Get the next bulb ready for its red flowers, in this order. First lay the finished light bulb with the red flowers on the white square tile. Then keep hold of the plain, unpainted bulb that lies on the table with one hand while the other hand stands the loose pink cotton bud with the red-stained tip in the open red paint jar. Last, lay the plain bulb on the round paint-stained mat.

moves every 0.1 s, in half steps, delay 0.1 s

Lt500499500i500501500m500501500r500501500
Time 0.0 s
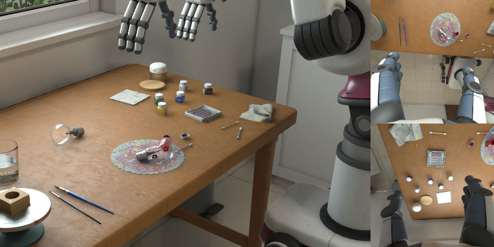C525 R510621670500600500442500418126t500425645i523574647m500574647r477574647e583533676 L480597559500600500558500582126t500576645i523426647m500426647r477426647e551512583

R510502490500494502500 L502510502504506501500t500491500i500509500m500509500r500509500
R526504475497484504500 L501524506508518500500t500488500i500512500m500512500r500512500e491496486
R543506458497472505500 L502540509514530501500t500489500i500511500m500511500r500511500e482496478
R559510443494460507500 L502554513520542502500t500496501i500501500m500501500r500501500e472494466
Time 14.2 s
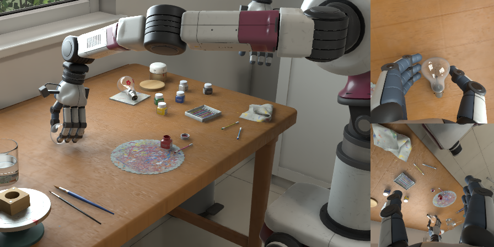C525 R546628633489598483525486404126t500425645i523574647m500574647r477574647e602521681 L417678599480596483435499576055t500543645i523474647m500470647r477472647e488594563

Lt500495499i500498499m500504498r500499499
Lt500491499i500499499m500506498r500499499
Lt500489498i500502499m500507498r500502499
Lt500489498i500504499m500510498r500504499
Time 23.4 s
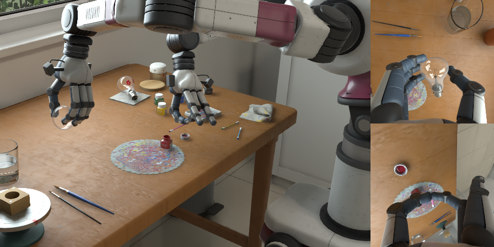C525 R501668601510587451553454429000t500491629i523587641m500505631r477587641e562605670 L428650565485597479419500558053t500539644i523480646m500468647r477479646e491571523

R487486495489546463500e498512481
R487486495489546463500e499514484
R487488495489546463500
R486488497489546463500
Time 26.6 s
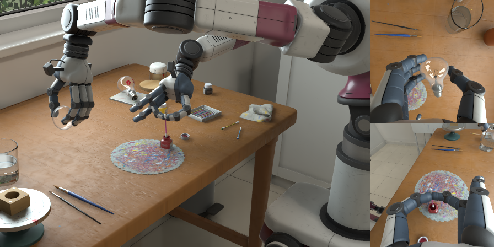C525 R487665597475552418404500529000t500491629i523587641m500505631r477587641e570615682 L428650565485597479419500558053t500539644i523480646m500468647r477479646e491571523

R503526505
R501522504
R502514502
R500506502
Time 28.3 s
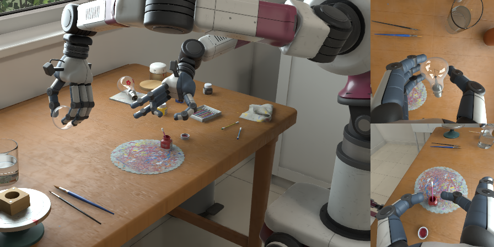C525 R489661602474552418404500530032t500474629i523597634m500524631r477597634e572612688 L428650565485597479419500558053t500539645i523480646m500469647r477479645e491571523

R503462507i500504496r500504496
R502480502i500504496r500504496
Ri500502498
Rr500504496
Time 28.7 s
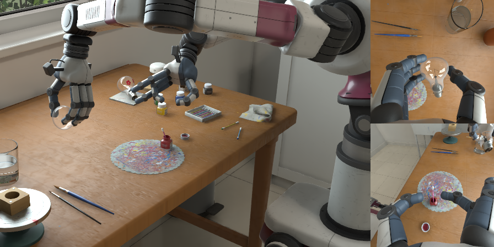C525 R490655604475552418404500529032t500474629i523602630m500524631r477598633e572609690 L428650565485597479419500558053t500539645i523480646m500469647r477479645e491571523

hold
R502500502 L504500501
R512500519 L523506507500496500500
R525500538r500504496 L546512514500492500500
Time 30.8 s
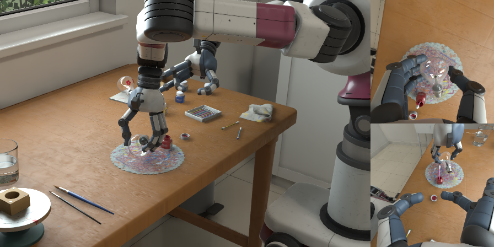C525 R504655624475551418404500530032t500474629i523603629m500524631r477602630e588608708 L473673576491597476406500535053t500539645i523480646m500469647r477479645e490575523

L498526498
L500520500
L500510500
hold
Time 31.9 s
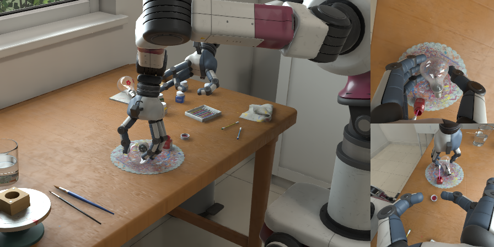C525 R504655624475551418404500530032t500474629i523603629m500524631r477602629e588608708 L473678576491597475406500535058t500542645i523478646m500466647r477477645e489577525

Lt500510500i500481501m500489500r500481501
Lt500508500i500481501m500491500r500482501
Lt500504500i500484501r500485501
Lt500498500i500492500
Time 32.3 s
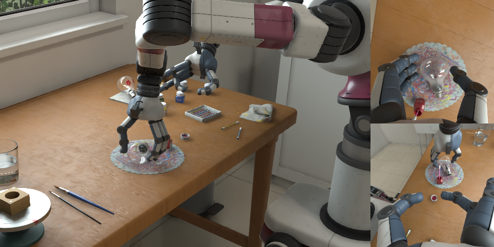C525 R504655624475551418404500530032t500474629i523603629m500524631r477602629e588608708 L473678576491597475406500535074t500549645i523460647m500457647r477460646e489577525

L500496500t500496500r500497500
L502480502
L501460506r500499500
L500436510
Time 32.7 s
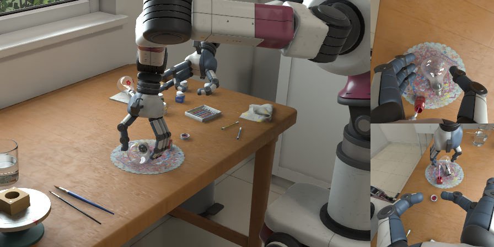C525 R504654624475551418404500530032t500474629i523603629m500524631r477602629e588608708 L473672576491597476406500535071t500546645i523457647m500457647r477457647e490575524

L500418512
L500414512
L500422510
L498440508
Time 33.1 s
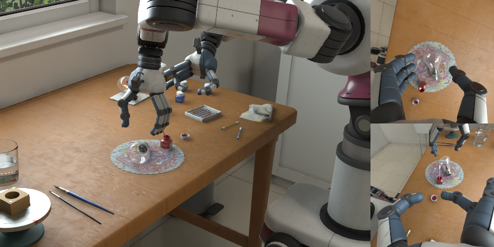C525 R504655624475551418404500530032t500474629i523603629m500524631r477602629e588608708 L473656579491597476406500535071t500546645i523457647m500457647r477457647e492567521

L499460506
L499480504
L500494502
hold
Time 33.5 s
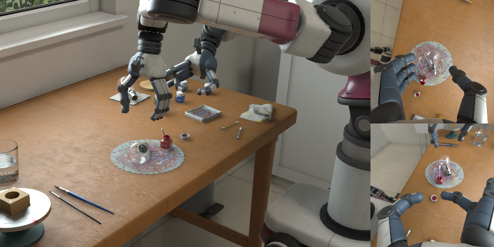C525 R504655624475551418404500530032t500474629i523603629m500524631r477602629e588608708 L473650579491597476406500535071t500546645i523457647m500457647r477457647e493565521

hold
hold
hold
hold
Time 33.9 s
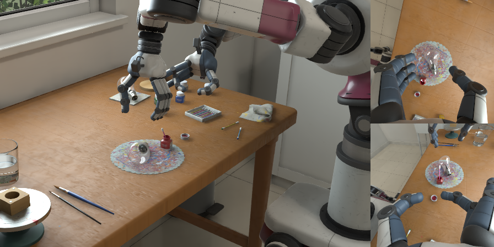C525 R504655624475551418404500530032t500474629i523603629m500524631r477602629e588608708 L473650579491597475406500535071t500546645i523457647m500457647r477457647e493565521

hold
hold
hold
hold
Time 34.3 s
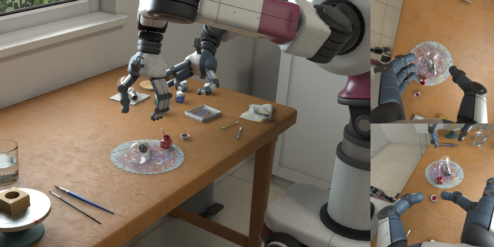C525 R504655624475551418404500530032t500474629i523603629m500524631r477602629e588608708 L473650579491597475406500535071t500546645i523457647m500457647r477457647e493565521

done
